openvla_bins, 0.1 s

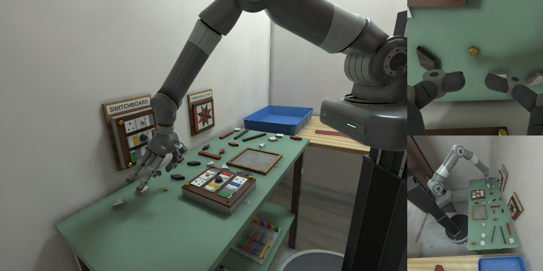R -154 142 805, -11 90 41, -65 25 -72, 24, tips 0 -25 158, 30 124 157, 0 23 160, -30 125 157. Base. Camera 1291, -8 -94 -33

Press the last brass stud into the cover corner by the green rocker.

127 129 129 123 141 123 41 128 128 128 128 128 128 128 128 128 128 128 128 128 128 128
